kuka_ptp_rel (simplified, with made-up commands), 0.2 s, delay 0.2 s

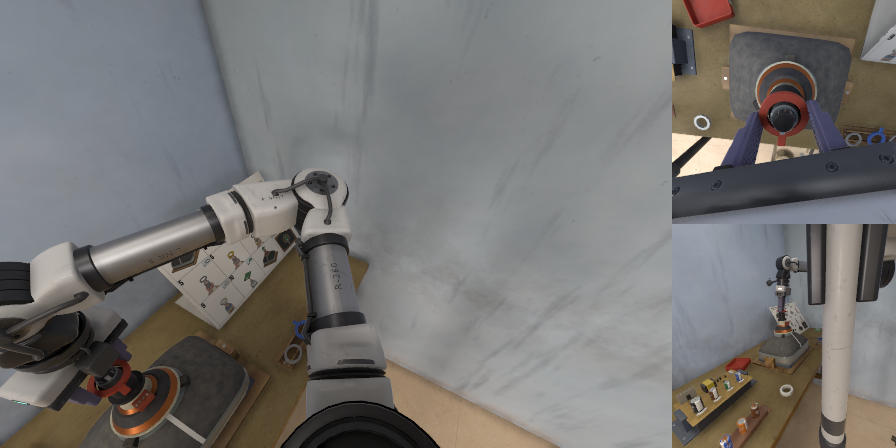R joints -15 101 -78 127 -81 87 48, 301 403 292, -1 16 -99, 100 9 0, 51. Torso joints 668. Base. Head 13 41. Camera 252 19 728, 73 17 -66, 23 -97 0

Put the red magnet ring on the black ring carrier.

PTP_REL {A1 -1.69, A2 0.25, A3 -1.06, A4 -2.51, A5 2.34, A6 1.83, A7 -0.96}
GRIP(42.4)
